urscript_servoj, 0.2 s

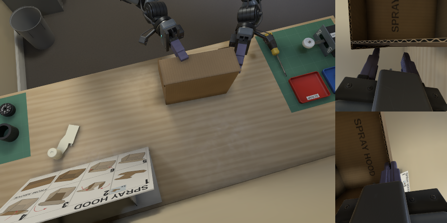R joints 9 24 -96 97 62 3 -71, 319 57 181, 84 54 1, -1 0 100, 2. L joints -34 39 -44 101 51 22 -69, 294 247 125, 98 -16 -8, -5 16 -99, 48. Torso joints 786. Base. Camera 727 55 819, -33 -4 -94, -11 99 -1
servoj([0.1655, 0.4225, -1.6810, 1.6883, 1.0886, 0.0485, -1.2347]) # right
rq_move(250) # right
servoj([-0.5864, 0.6853, -0.7611, 1.7555, 0.8920, 0.3816, -1.2057]) # left
rq_move(124) # left
set_torso([0.786])
set_base([0.000, 0.000, 0.0000])

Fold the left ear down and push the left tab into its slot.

servoj([0.1685, 0.4228, -1.6845, 1.6899, 1.0780, 0.0462, -1.2325]) # right
rq_move(255) # right
servoj([-0.6002, 0.7045, -0.7513, 1.7542, 0.8946, 0.3929, -1.1871]) # left
rq_move(123) # left
set_base([0.000, 0.000, 0.0001])
